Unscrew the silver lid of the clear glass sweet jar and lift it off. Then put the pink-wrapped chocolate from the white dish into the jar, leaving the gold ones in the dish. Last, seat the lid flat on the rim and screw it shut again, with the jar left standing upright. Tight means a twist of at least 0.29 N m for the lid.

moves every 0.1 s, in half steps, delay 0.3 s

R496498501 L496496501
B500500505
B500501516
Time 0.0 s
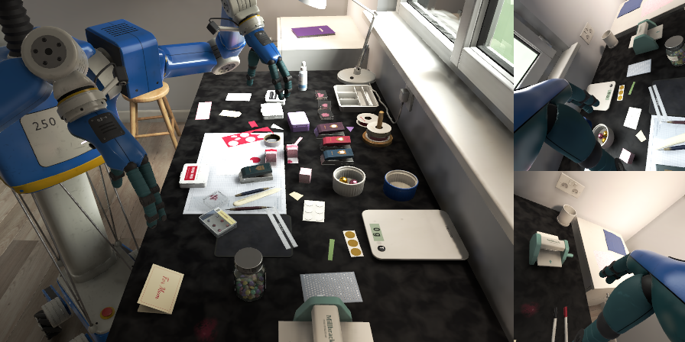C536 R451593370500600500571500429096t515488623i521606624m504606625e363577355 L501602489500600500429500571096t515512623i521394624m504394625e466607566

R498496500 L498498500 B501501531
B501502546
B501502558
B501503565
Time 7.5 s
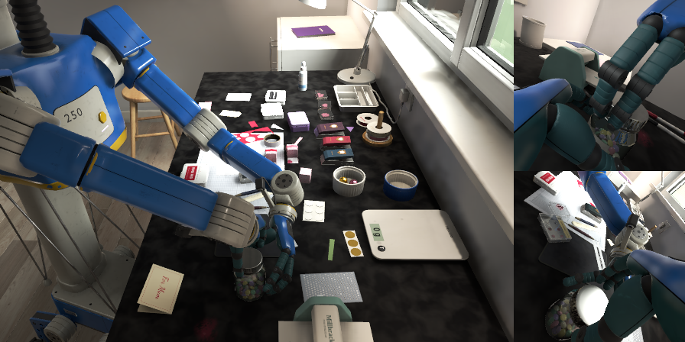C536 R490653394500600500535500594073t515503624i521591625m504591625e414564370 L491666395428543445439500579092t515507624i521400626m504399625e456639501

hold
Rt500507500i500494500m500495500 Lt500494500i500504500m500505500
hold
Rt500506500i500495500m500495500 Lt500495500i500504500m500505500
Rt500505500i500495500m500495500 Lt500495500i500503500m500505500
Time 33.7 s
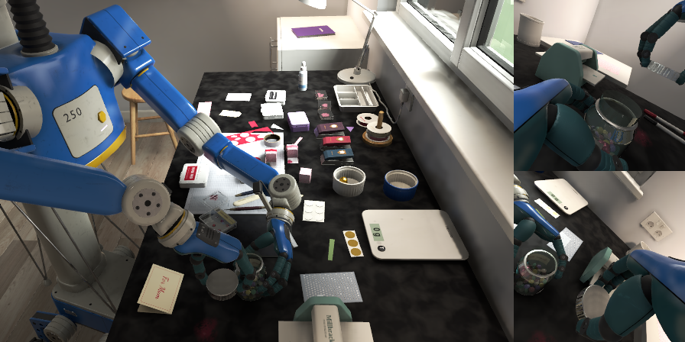C536 R482642375500600499600500493048t515514624i520577625m504579626e388555357 L491667394428542444439500579071t515496624i521411625m504410625e453640499

R528506566498500498500 Lt500501500i500505500m500505500
R515510542 Lt500494500i500503500m500502500
R506512523 Lt501479499i500510499m500504499
R501508508 Lt502467495i500517498m500508498
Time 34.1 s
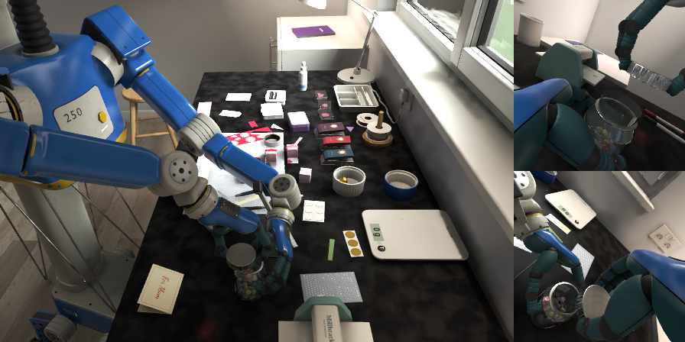C536 R489643392501600498600498493048t515514624i520577625m504579626e399556362 L491667394428542444439500579065t515495624i521416625m504415625e453640499

Lt502464494i500520497m500510498
Lt502464494i499522497m500513498
hold
L498498502t502465493
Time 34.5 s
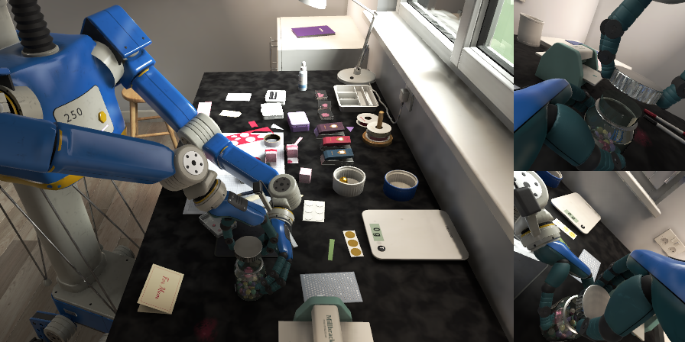C536 R491646396502600497600498493048t515514624i520577625m504579626e401557363 L491667394428542445439500579061t515492624i521417625m504415625e453640499

L498500502
hold
R498498502t501533492m501487497 L498500502
hold
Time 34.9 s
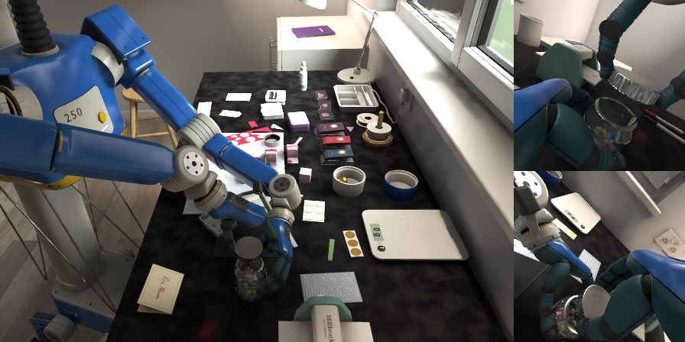C536 R491646396502600497600498493048t515514624i520577625m504579626e401557363 L491667394428542444439500579060t515492625i521417625m504416625e453640499

hold
hold
hold
hold
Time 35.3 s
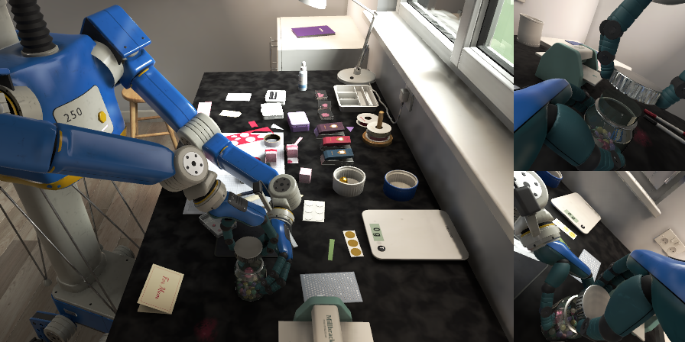C536 R491646396502600497600498493048t515514624i520577625m504579626e401557363 L491667394428542444439500579060t516491624i521417625m504416625e453640499

R500502502498500500500
R500510502
R500518502496500501500
R500524502494500501500e517508507
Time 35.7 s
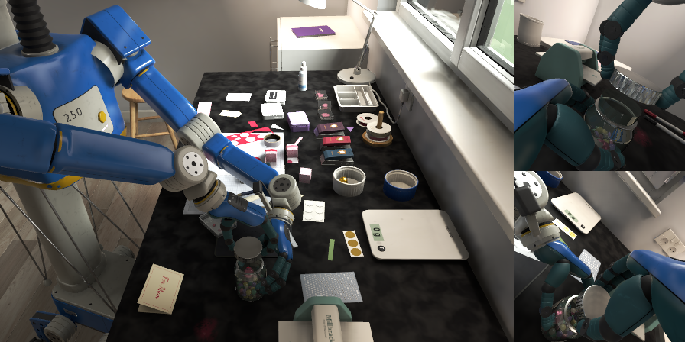C536 R491646396502600497600498493048t514514624i520577625m504579626e401557363 L491667394428542444439500579060t516491624i521417625m504416625e453640498

R500522502
R500516502
R498512500
R498510502
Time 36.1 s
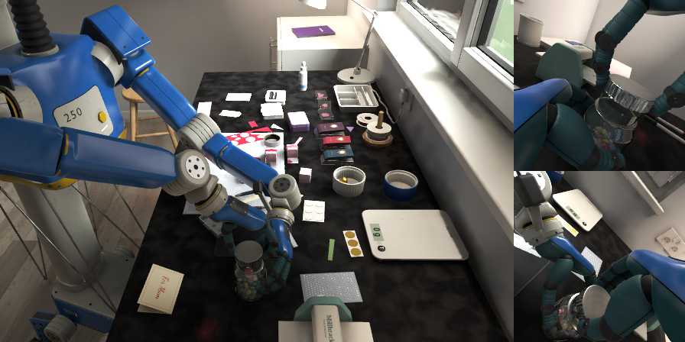C536 R491650396501600494600498493048t514514624i520577625m504579626e404559364 L491667394428542444439500579060t516491624i521417625m504416625e453640498

R498508502
R500504502
hold
hold
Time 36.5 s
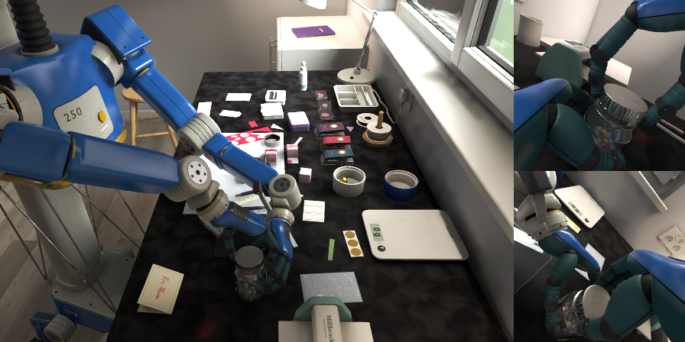C536 R491653396501600494600499493048t514514624i520577625m504579626e405560364 L491667394428542444439500579060t516491624i521417625m504416625e453640498

hold
hold
R500502502500514500500
R500502502500530500500
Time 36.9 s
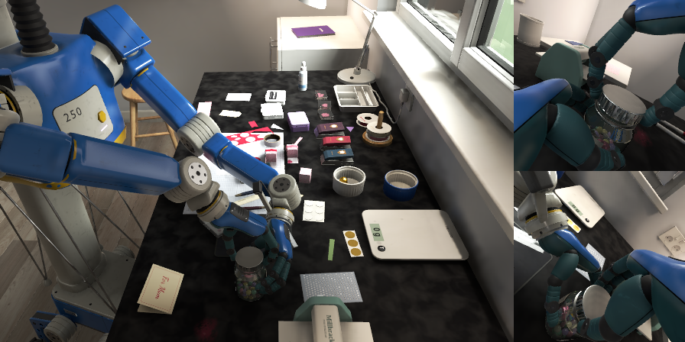C536 R491653396501600494600498493048t514514624i520577625m504579626e405561364 L491667394428542444439500579060t516491624i521417625m504415625e453640498

R502502500500558500500
R504502499500582500500e551508538
R506502497500600500500
R506502497498608500500
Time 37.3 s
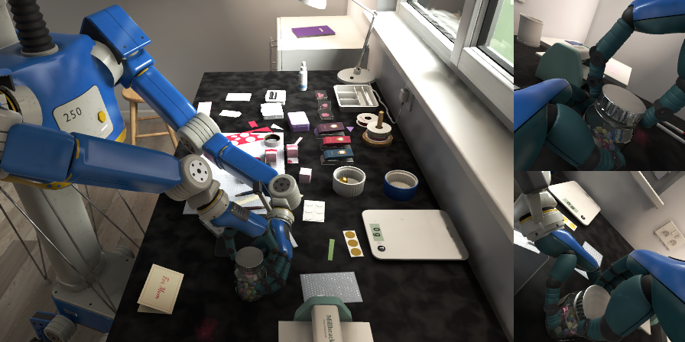C536 R491653396501600494598498480048t514514624i520577625m504579626e407562365 L491667394428542444439500579060t516491624i521417625m504415625e453640498

R503502495498612500500
R501502496500612500500t504534492i500481496
R501502494500612500500
R499502494500612500500
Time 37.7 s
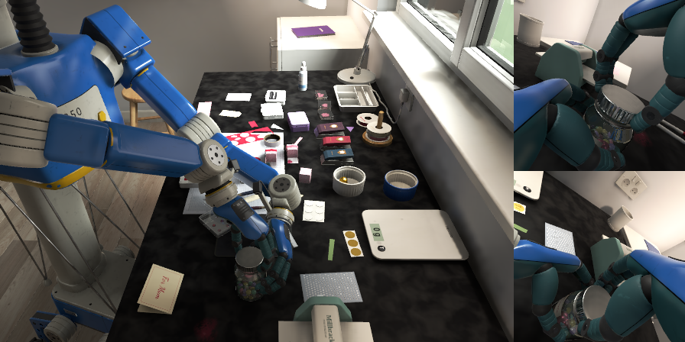C536 R492653395497600495572498430048t513514624i520576625m504579626e416563373 L491667394428542444439500579060t516491624i521417625m504415625e453640498

R499502494498610502500
R497502494500610502500
R495502495500612500500t506534491
R495502495500612500500
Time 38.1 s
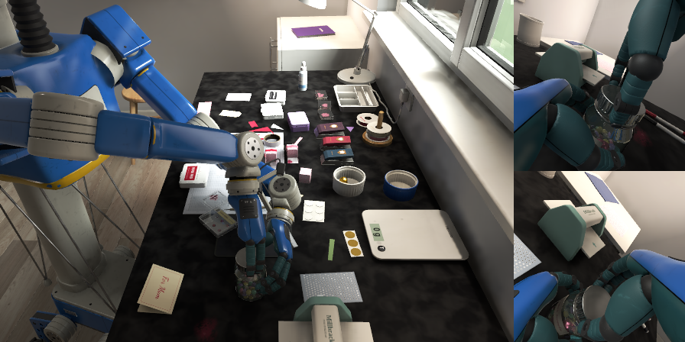C536 R492653394494600499495498400048t513514624i521576625m504579626e430572387 L491667394428542444439500579060t516491624i521417625m504415625e453640498

R493502497500610500500 Lt500466493i500523496
R493502497500606500500
R493502497500584500500
R494502499500560500500
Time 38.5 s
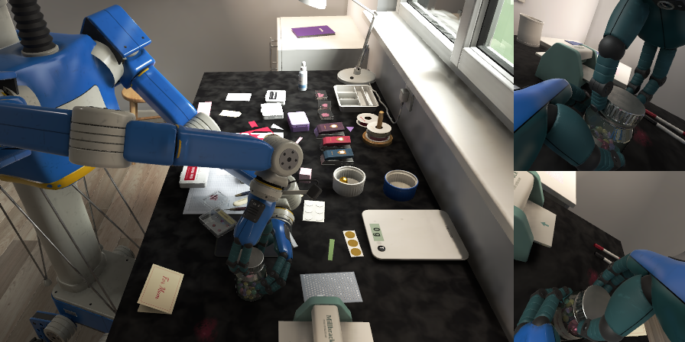C536 R492653393494600503435498424048t514514624i521576625m504579626e435580394 L491667394428542444439500579060t516491624i521417625m504415625e453640498

R494502499498546500500e510526533
R494502499498542500500
R494502499500542500500e511520539
R492504499500536500500
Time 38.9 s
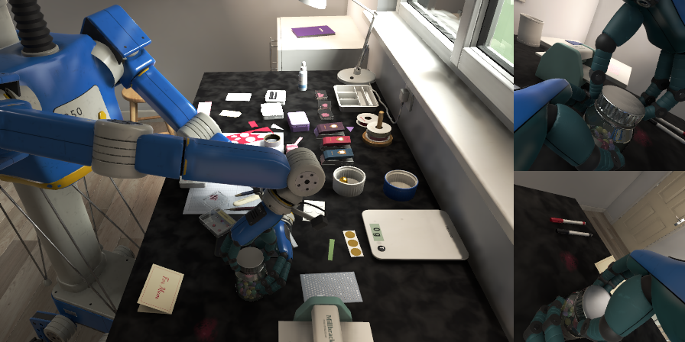C536 R491653393496600506403498475048t514514624i521577625m504579626e438590402 L491667394428542444439500579060t515491624i522417625m504415625e453640498

R496502499500530498500e504522526
R496502501500522498500
R496500501500518498500
R496502501500518498500t506533491i499480495m500487496
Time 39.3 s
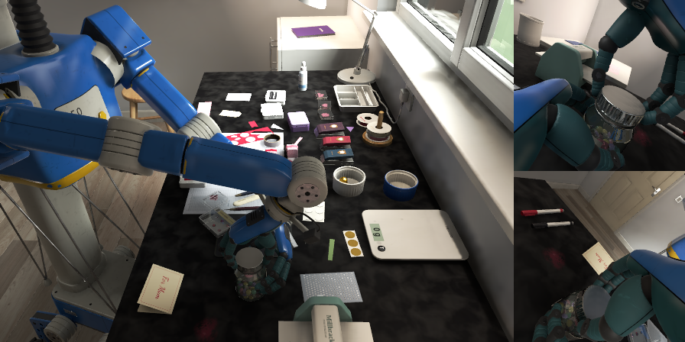C536 R491654393497600506400497500048t514514624i521577625m504579626e439593407 L491667394428542444439500579060t515491624i522417625m504415625e453640498

R496502501500518498500
R494502501500518498500
R494500499500520500500
R494500499500520500500
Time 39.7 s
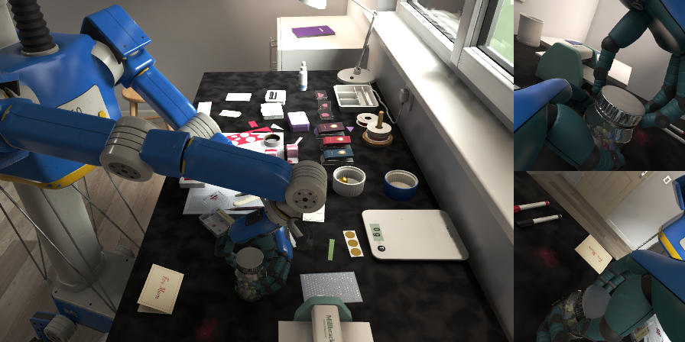C536 R491654393499600506401498513048t515515624i521577625m504579625e439595408 L491667394428542445439500579060t515491624i522417625m504415625e453639498

R496502499500518500500
R496502499500518500500e499502492
R496500499500518500500
R496502499500530500500e495484481
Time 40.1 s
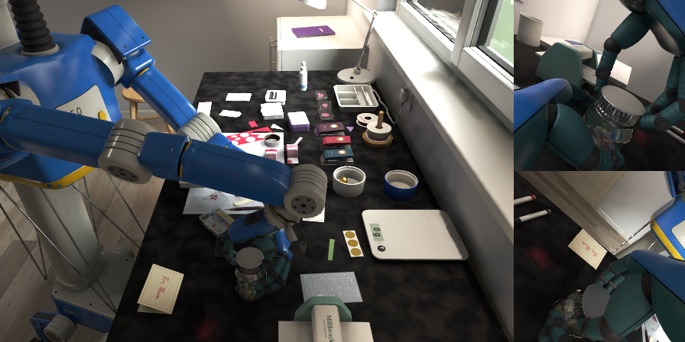C536 R490654393500600506403498525048t516515624i521577625m503579625e439595406 L491667394428542445439500579060t515491624i522417625m504415625e453640498

R494502499500558500500 Lt502466493i499523496
R492502499500584500500t503532492e468422410
R490504502500600498500e447426381 Le502494502
R492502503500608498500e430434378
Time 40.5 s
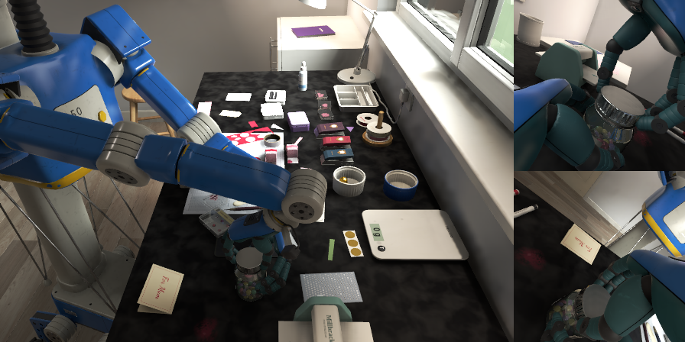C536 R490654393500600505408498540048t517515624i521578625m503579625e438591402 L491667394428542445439500579060t515491624i522417625m504415625e453640498

R493500505500608498500
R497500507502602500500
R497500507502588500500
R497500505502572500500
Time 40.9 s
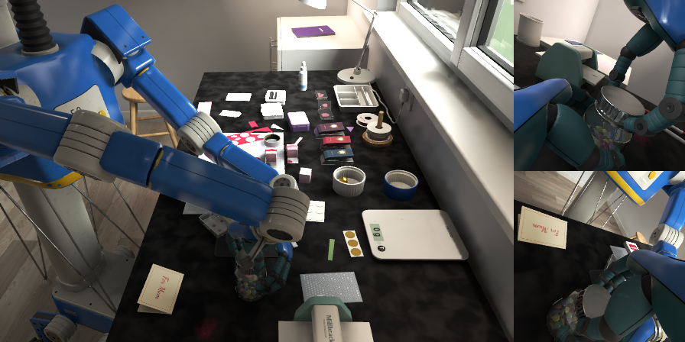C536 R489654393504600503453499588048t516515624i521577625m503579625e426576381 L491667394428542445439500579060t515491624i522417625m504415625e454640499

R499500504500556498500
R501500504500546498500
R501500504500542500500t510533492m500486497
R500500502500540500500
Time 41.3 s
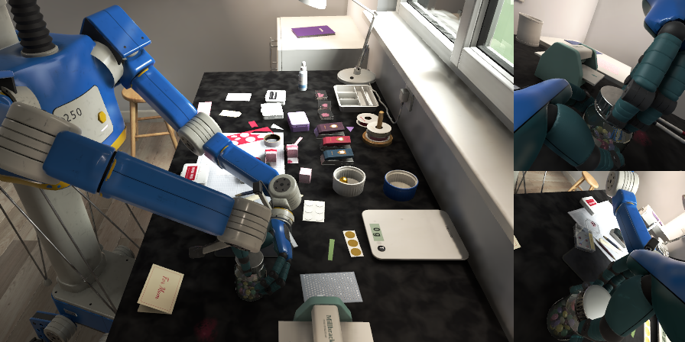C536 R489654394506600501505499600048t512515624i522576625m504580625e416567371 L491667394428542445439500580060t515490624i522417625m504415626e454640499

R500500502500532500500
R500500500500522500500t513533492m500485497
hold
Lt504468494i498523496m500515497
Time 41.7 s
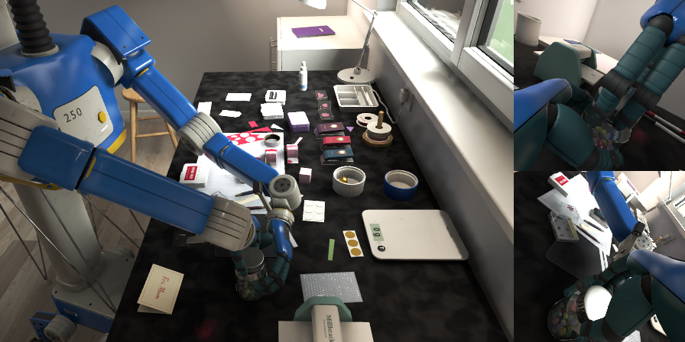C536 R489654395506600500528499596048t510515624i522576625m505580625e413564369 L491667394427542445440500580058t514489624i522417625m505415626e454639498

hold
R500500500t514533492i497480496
hold
hold
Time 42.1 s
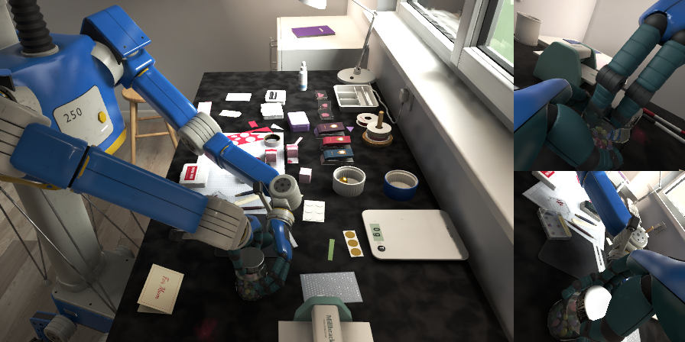C536 R489654395506600500536498593048t511515624i522576625m505580625e412562369 L491667394427542446440500580058t514489624i521417625m505415626e454639498

hold
R500500500498508500500t513534491
R500500500498514500500 Lt505468494
R500500500500522500500
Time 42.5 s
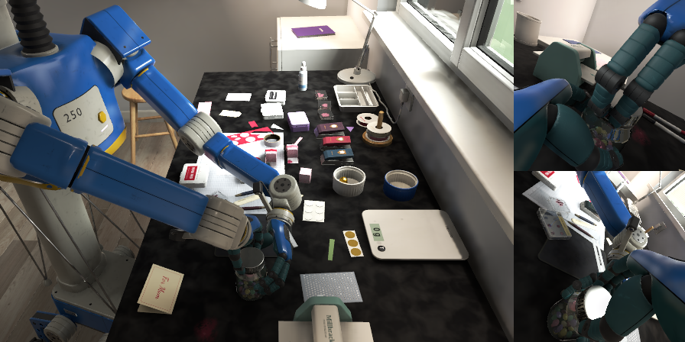C536 R489654395506600500536498593048t513515624i521576625m505580625e412562369 L491667394427542446440500580058t514489624i521417625m505415626e454639498

R500502500500526500500
R502502498498524500500t504529492m500485497
R502502498498518500500
Rt495525493i500480495m500481496
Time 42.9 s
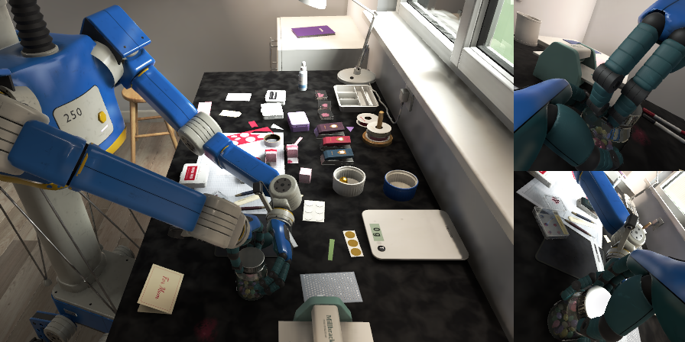C536 R489654395506600499544498590043t522519624i520575625m504579625e410560368 L491667394427542445440500580058t515489624i521417625m505415626e454639498

R501502494498506498500
Rt494525493i500482495
Rt493527491
hold
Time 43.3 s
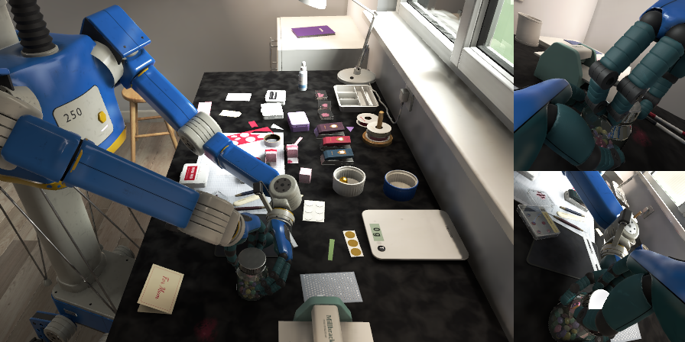C536 R489654396506600499552498586035t526523623i520570625m504577625e410559369 L491667394428542445439500580058t517488624i521416625m504415626e454639498

Lt500470494i500525496
Rt493527491m501483495
hold
Rt492527492
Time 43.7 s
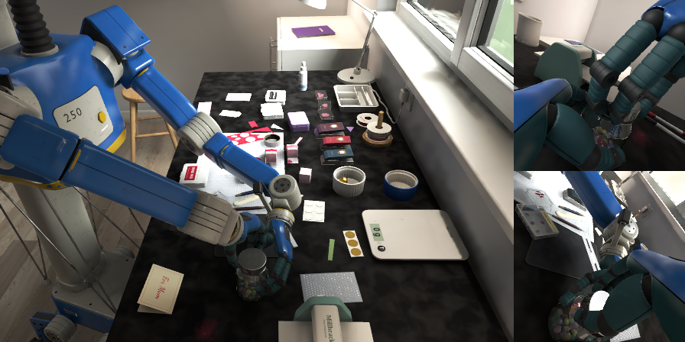C536 R489653396506600498553498585035t524523624i520569624m503577626e409559368 L491667394428542445439500579058t518488624i520416625m504415626e454639498

hold
Rt491527492i500485496m501482495 Lt499470494
hold
Rt490527491
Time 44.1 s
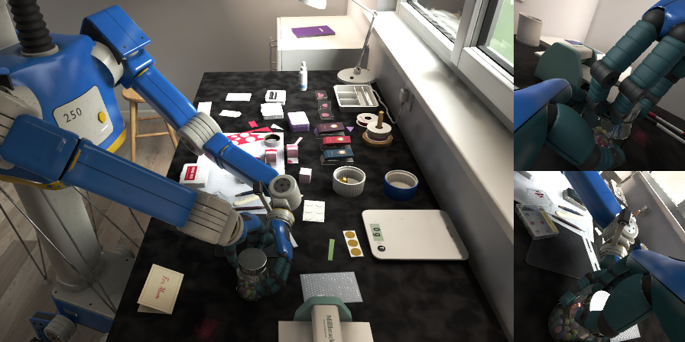C536 R489653396506600498553498585035t523523624i520569624m504577626e409559368 L491667394428542445439500579058t518488624i521416625m504415626e454639498

hold
Lt497470494
Rt490527491
hold
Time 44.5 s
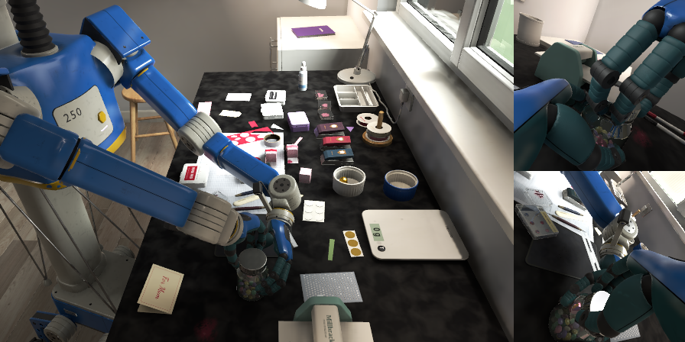C536 R489653396506600498553498585035t522523624i521568624m504577626e409558368 L491667394428542445439500579058t518488624i521416625m504415626e454639498

Rt489527491m502482495
hold
hold
Rt489527491
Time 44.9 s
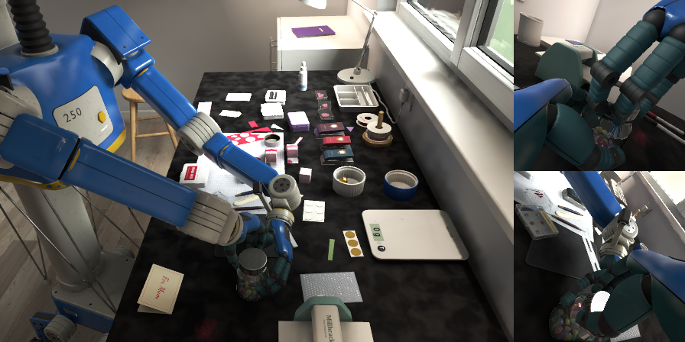C536 R489653396506600498553498585035t521523624i521568624m504577626e409558369 L491667394428542444439500579058t518488624i521416625m504415626e454639498

Lt496470494m501515497
hold
Rt489527490i500487496
hold
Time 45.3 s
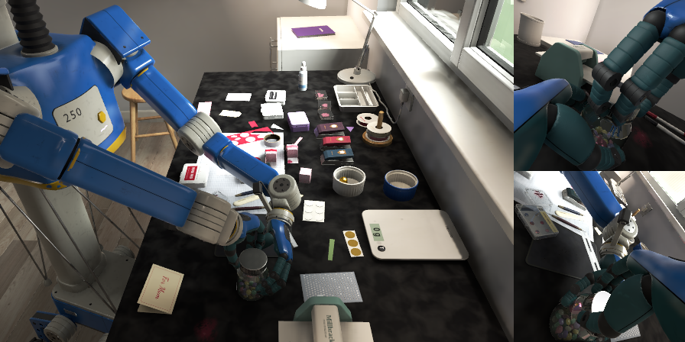C536 R489653396506600498553498584035t519523624i521568624m505577626e409558369 L491667394428542444438499579058t518488624i521416625m504415626e454639498

Lt495471494
Rt490525492i499490498m500480494
hold
hold
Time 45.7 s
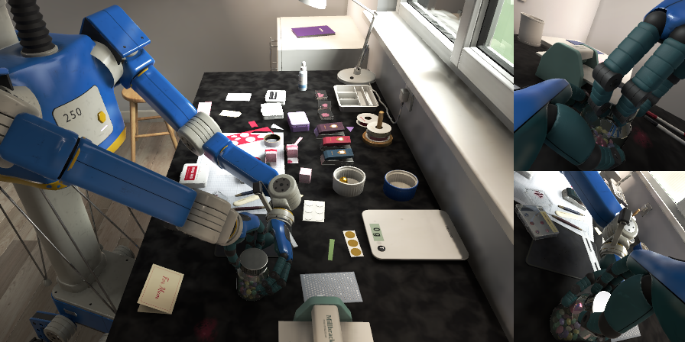C536 R488653396506600498553498584032t517524623i522566624m505578626e409558369 L491667394428542444438499579057t518487624i521416625m504414626e454639498

R507504493 Lt494471494
Rt491524492i499492497m500478493
hold
hold
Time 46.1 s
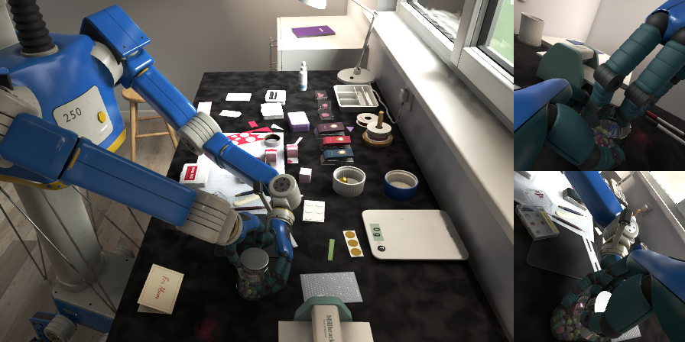C536 R488653396506600498553498585031t516525623i522564624m505579626e409558369 L491667394428542444438499579057t518487624i521415625m504414626e454639498

Lt493471494m501516497
hold
hold
hold
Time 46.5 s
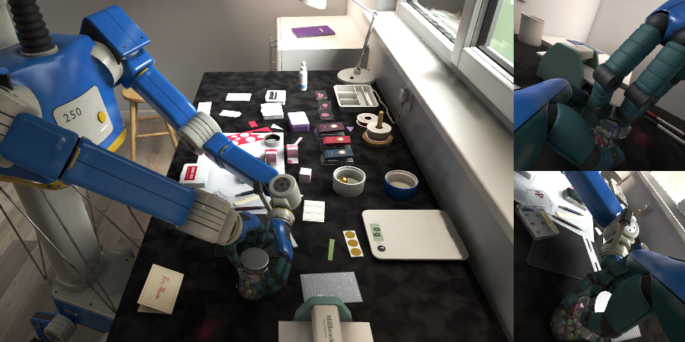C536 R488653396506600498553499585031t516525623i522564624m504579626e409558369 L491667394428542444438499579057t517487624i521415625m504414626e454639498

hold
hold
hold
Rt496517495i499495499m501484496 Lt492471494
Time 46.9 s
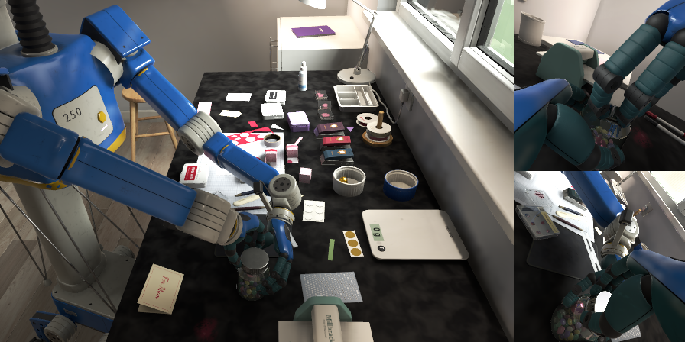C536 R488653396506600498553499585031t516525623i522564624m504579626e409558369 L491667394428542444438499579058t517487624i521415625m504414626e454639498

Rt497506499i500498500m500494499
Rt500499500i500501500m500501500
Rt499497500i500503500m500503500
Rt498495500i499504500m500504500
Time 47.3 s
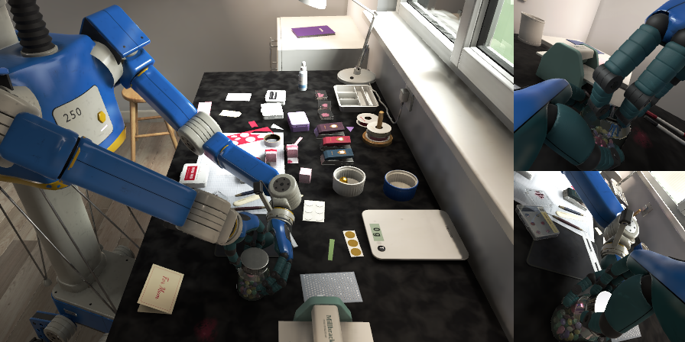C536 R488653396506600498553499585031t517525623i522564624m504579626e409558369 L491667394428542444438499579058t517487624i521416625m504414626e454639498

Rt496480500i500521501m500515499
Rt496474500i500528500m500519498
Rt498483500i498528498m500514498
Rt500494500i497511499m499500500 Lt500469494i500522497m500515497
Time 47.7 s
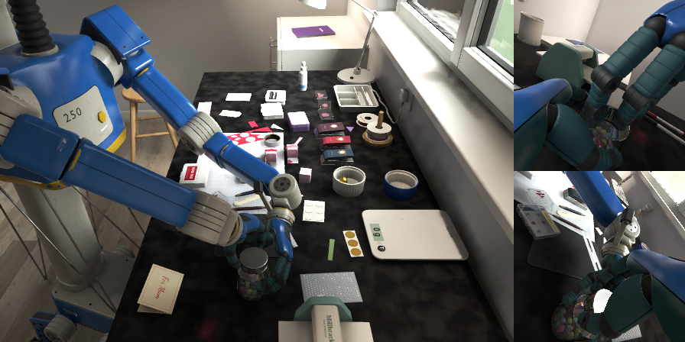C536 R488654396506600498553499585042t517520624i523570624m505584626e409559368 L491667394428542445439499579058t513488624i521416625m505414626e454639498

R498496502500500500500i498499500m500493500
Ri499494501
Ri500495501 Lt501468493
hold
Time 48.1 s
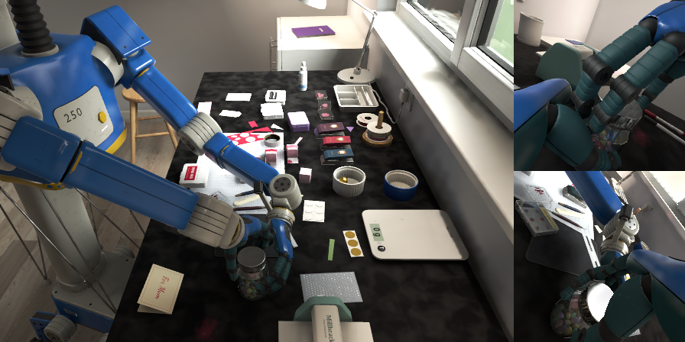C536 R489654395506600498553499585083t515500624i521598624m504598625e410559368 L491667394428542445439499579058t511489624i522418625m505415625e454640499

Lt502468494i498521496
hold
hold
Lt503468494m499514497
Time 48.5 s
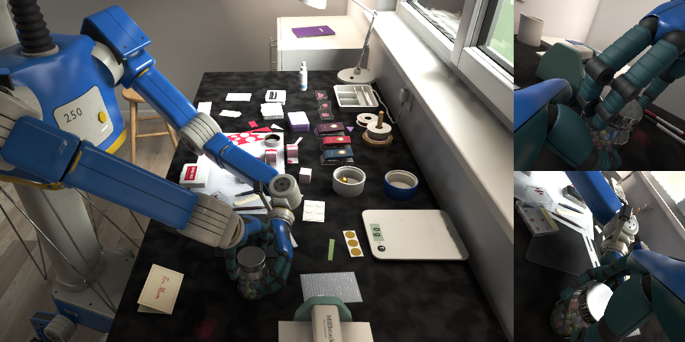C536 R489654395506600498553499585077t515501624i521592625m504593625e410559368 L491667394428542444439500579058t512489624i523418626m506415625e454640499

hold
hold
R500496502500496502500
R502496502500492502500
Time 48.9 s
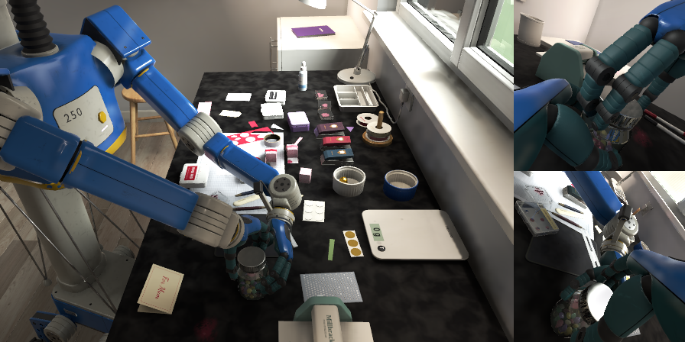C536 R489654395506600498553499585077t515501624i521592625m504593625e409559368 L491667394428542444439500579058t513489624i522418625m505415625e454640499

R504498501501484504500
R506498501501478506500 Lt503468494
R506496499501474508500
R508496499501474506500
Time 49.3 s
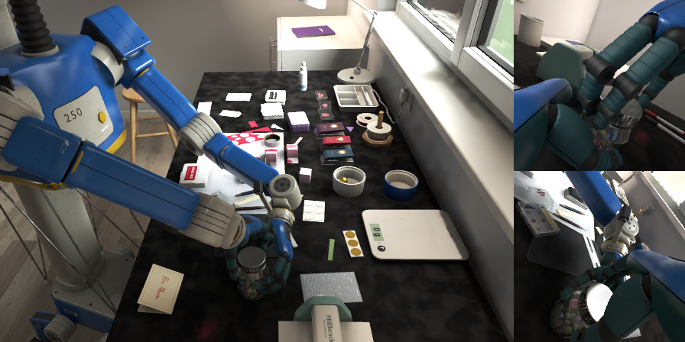C536 R490654395505600498550499587077t515501624i521592625m504593625e411560369 L491667394428542444439500579058t513489624i522418625m505415625e454640499

R504496499501480504500
R502496502500488502500
R500498502498494502500 Lt503467494
hold
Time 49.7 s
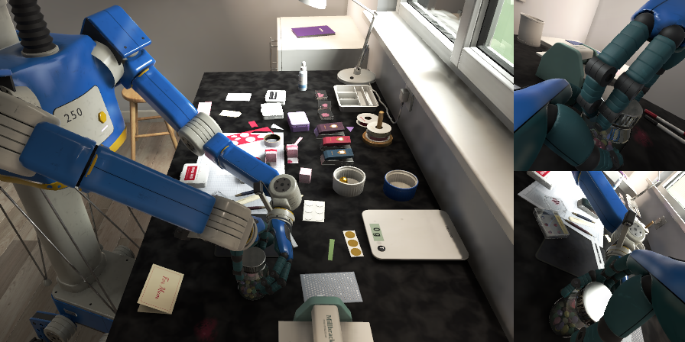C536 R491654394501600500535500594077t515501624i521592625m504593625e415565371 L491667394428542444439500579058t514490624i522418625m505416625e454640499

hold
hold
hold
R498496502
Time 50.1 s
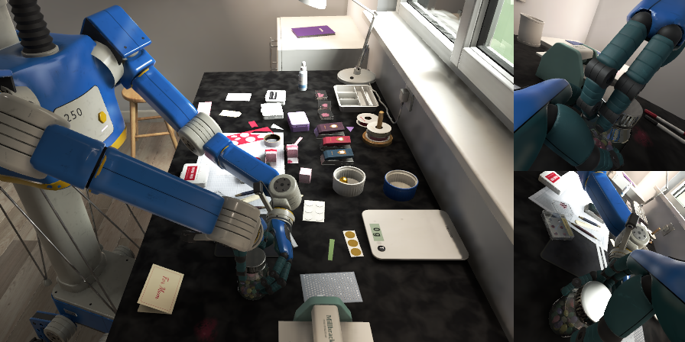C536 R491654394500600499531501595077t515501624i521592625m504593625e416565372 L491667394428542444439500579058t514490624i522418625m505416625e454640499

Lt504467494
Rt500506500i500495500m500495500
R501498506
R503498508t500506500i500495500m500495500
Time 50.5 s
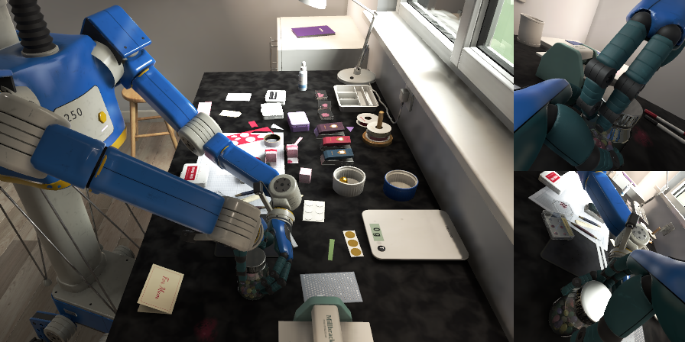C536 R491654394500600499531501595077t515501624i521592625m504593625e416565372 L491667394428542444439500579058t514490624i522418625m505416625e454640499

R503496508t500506500i500495500m500495500
R501496506t500505500i500495500m500495500
Rt500505500i500495500m500495500
Rt500505500i500495500m500495500
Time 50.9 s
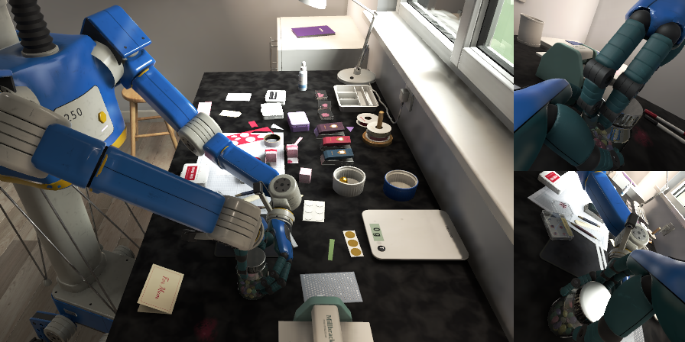C536 R492654395500600499531501595065t515507624i521587625m505588625e417565372 L491667394428542444439500579058t515490624i522418625m505416625e454640499

Ri500495500m500496500
Rt500499500i500495500m500495500
Ri501500500m500496500
Rm500496500
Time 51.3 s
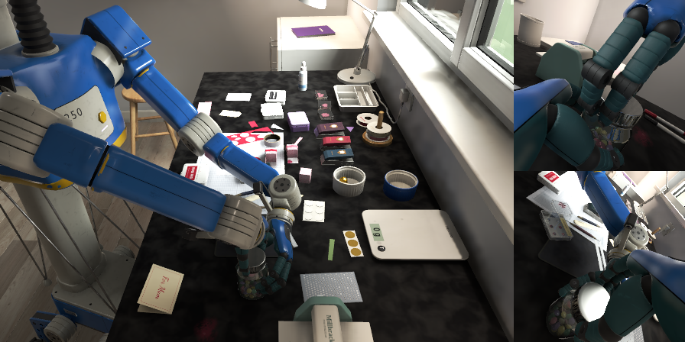C536 R492654395500600499531501595055t515511624i521581625m505582625e417565372 L491667394428542444439500579058t515490624i522418625m505416625e454640499

Rt500506500i500497500m499500500 Lt504467494
Rt501519498i499488498m500496499
Rt502531494i499481496m500492498
Rt502534493i499479496m500490498
